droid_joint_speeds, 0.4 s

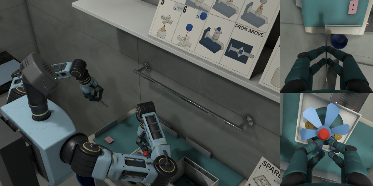R joints 59 40 -65 108 -111 101 129, 442 -140 90, 0 0 -100, -37 93 0, 12, tips 19 -17 133, 19 11 131, -19 12 131, -19 -12 131. L joints 56 63 -49 129 68 -96 56, 447 234 180, 33 -1 -94, -94 1 -33, 0, tips 19 6 131, 19 -7 130, -19 -7 130, -19 7 130. Torso joints 682. Camera -334 -983 1264, 53 60 -60, 72 -69 -5

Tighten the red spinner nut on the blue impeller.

[0.02, -0.01, 0.02, 0.00, 0.02, 0.03, 0.01, 0.62, 0.001, -0.036, -0.006, 0.000, 0.034, 0.000, 0.000, 0.034, 0.000, 0.000, -0.035, -0.001, 0.00, 0.00, 0.00, 0.00, 0.00, 0.00, 0.00, 1.00, 0.000, 0.000, 0.000, 0.000, 0.000, 0.000, 0.000, 0.000, 0.000, 0.000, 0.000, 0.000, 0.000]
